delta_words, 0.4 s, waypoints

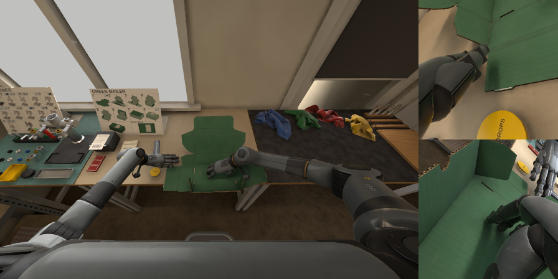R 58 731 319, -3 100 2, -100 -3 -1, 96, tips 17 -11 122, 29 106 123, 6 107 124, -18 107 121. L -277 751 371, 0 100 -1, -86 0 -50, 28, tips 58 -103 74, 33 -143 96, 6 -153 101, -21 -141 101. Base. Head 0 52. Camera 1548, 0 79 62, 100 0 0

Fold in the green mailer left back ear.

R right 1 down 6 near 1 tipaway 0 close 9t500503500i500500500m500497501r500500500 L right 44 up 13 near 13 tipaway 0t499500500i500500500m500500500r500497496 B500500500 E500500
